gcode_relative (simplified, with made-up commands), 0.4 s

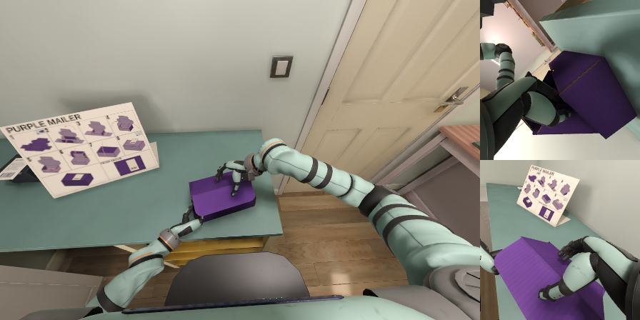R 356 28 170, -34 39 -85, 80 60 -4, 64, tips 12 1 105, 18 78 105, 4 77 105. L 328 138 94, 99 0 -13, 0 100 0, 0, tips 13 -32 104, 18 -42 104, 5 -42 105. Base. Head -3 49. Camera 87 -3 623, 63 -3 -77, -5 -100 0

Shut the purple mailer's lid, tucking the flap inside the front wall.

T1 G91 G1 X1.7 Y-4.0 Z0.1 A0.0 B0.0 C0.0 S65.0
T2 G91 G1 X-1.1 Y-0.4 Z0.5
T2 M100 (thumb) -2.5 19.4 7.6
T2 M100 (index) 2.2 -13.8 6.3
T2 M100 (middle) 0.4 -9.1 4.9
